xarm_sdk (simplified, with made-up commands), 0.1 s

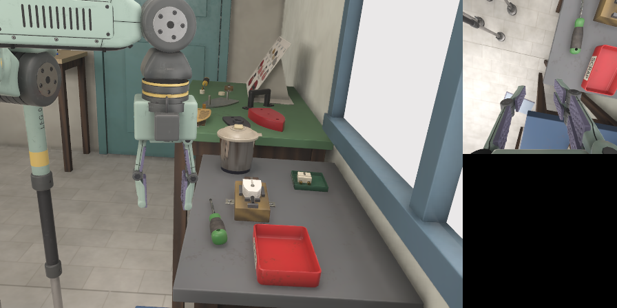R 621 -140 853, 0 0 -100, 86 52 0, 52. Base. Camera 879 -623 1123, -29 89 -35, 94 33 6
arm.set_servo_cartesian([621.4, -140.0, 852.9, -180.0, 0.1, 121.0])
arm.set_gripper_position(369)
base.move(0.0, 0.0, 0.0)

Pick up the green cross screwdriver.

arm.set_servo_cartesian([624.9, -123.7, 846.1, -180.1, 0.0, 99.3])
base.move(-0.2, -0.1, 0.0)
